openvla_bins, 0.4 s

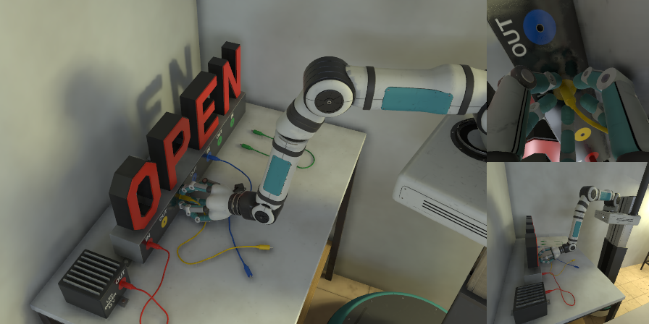R -159 104 1434, -88 -6 47, -29 85 -44, 33, tips 0 -26 147, 23 -7 146, 14 20 146, -14 20 146, -22 -7 146. Base. Camera 1117, 0 -72 -70

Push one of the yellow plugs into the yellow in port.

132 129 126 128 128 128 58 128 129 128 126 129 127 127 127 128 129 127 128 129 128 127 128 128 128
